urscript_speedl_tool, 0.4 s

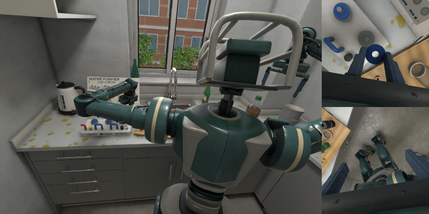R 522 227 603, 0 100 0, 74 1 -67, 110. L -195 536 879, -20 95 23, 73 0 68, 35. Base. Camera 686, 3 50 87, 100 -7 0

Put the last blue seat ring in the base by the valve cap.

speedl(in_tool([0.000, 0.000, 0.000, 0.00, 0.00, 0.00]), a=5) # right
rq_move(0) # right
speedl(in_tool([0.007, -0.052, 0.128, 0.00, 0.00, 0.00]), a=5) # left
rq_move(199) # left
set_base([0.000, 0.000, 0.000])
